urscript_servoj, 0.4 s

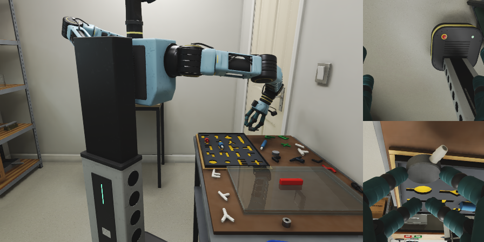R joints 84 54 -106 60 -58 87 -38, 476 -361 81, -30 38 -88, -78 -62 -1, 30, tips 19 -23 131, 19 24 131, -19 9 127, -19 -9 127. L joints -9 120 14 127 -64 75 -50, 368 299 254, 0 0 -100, 0 -100 0, 112, tips 19 66 131, 19 -66 131, -19 -66 131, -19 66 131. Torso joints 755. Base. Camera -645 -620 430, 83 49 -29, 51 -86 1
servoj([1.4663, 0.9433, -1.8540, 1.0491, -1.0203, 1.5133, -0.6714]) # right
rq_move(186) # right
set_thumb([0.019, -0.023, 0.131]) # right
set_index([0.019, 0.024, 0.131]) # right
set_middle([-0.019, 0.009, 0.127]) # right
set_ring([-0.019, -0.009, 0.127]) # right
servoj([-0.1619, 2.1007, 0.2460, 2.2130, -1.1091, 1.3093, -0.8805]) # left
rq_move(0) # left
set_thumb([0.019, 0.066, 0.131]) # left
set_index([0.019, -0.066, 0.131]) # left
set_middle([-0.019, -0.066, 0.131]) # left
set_ring([-0.019, 0.066, 0.131]) # left
set_torso([0.755])
set_base([0.000, 0.000, 0.0000])

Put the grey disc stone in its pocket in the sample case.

servoj([1.5292, 0.8408, -1.9040, 1.2139, -1.2355, 1.6788, -1.1239]) # right
rq_move(219) # right
set_thumb([0.019, -0.014, 0.128]) # right
set_index([0.019, 0.010, 0.127]) # right
set_middle([-0.019, 0.010, 0.127]) # right
set_ring([-0.019, -0.010, 0.127]) # right
servoj([-0.1585, 2.0997, 0.2455, 2.2135, -1.1080, 1.3115, -0.8808]) # left
